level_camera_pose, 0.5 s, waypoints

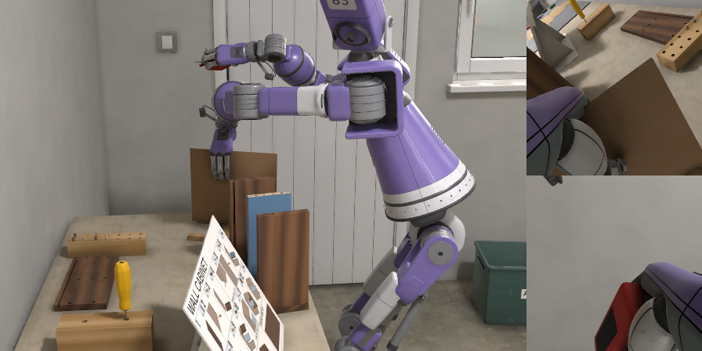R -159 339 2304, -55 34 76, -83 -16 -53, 33, tips -4 21 121, 21 65 124, 4 74 126, -15 67 122. L -134 625 2049, 1 99 10, 13 -10 99, 7, tips 15 -38 123, 21 -60 125, 4 -60 125, -13 -61 121. Base. Camera 791, 0 29 96, 100 1 0
R460585826445534576417484447033t500500500i500500500m500500500r500500500 L466656762501599510513490599007t500500500i500500500m500500500r500500500 B500500500

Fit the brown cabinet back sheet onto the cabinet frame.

R460585826445534576417484447018t513547481i499476489m500480492r503495499 L467660763502599510513490599012t500505501i500499501m500501500
